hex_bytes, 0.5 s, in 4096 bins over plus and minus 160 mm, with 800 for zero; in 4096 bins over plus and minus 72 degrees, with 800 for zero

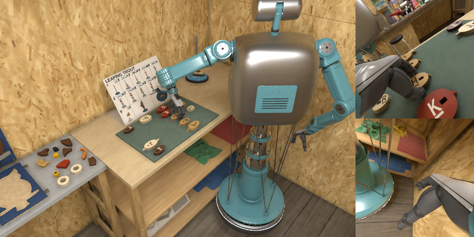R 712 1313 1388, -5 96 -27, -30 25 92, 96, tips 15 -12 123, 21 106 124, 4 106 125. L -65 1074 1435, -16 97 -16, -71 0 71, 37, tips 15 -21 124, 21 -74 126, 4 -73 125. Base. Camera 1950, -3 61 79, 100 5 0

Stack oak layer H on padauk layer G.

800800800800800800000800800800800800800800800800864804657800800800C6E80B7F18007FE8107FA8008187FF800800800
